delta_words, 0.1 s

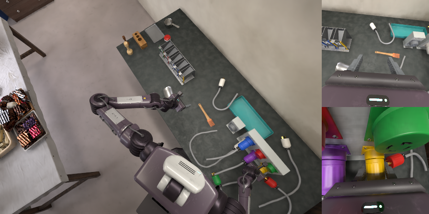R 488 1331 -56, 57 82 0, 50 -35 -79, 49. L 13 1113 392, 56 75 36, 53 0 -85, 74. Base. Camera 1393, -13 94 30, 99 13 0

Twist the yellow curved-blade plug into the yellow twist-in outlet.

R right 11 up 7 away 8 tipaway 1 tipright 1 close 10 L right 1 down 1 away 1 tipaway 0 B500500500
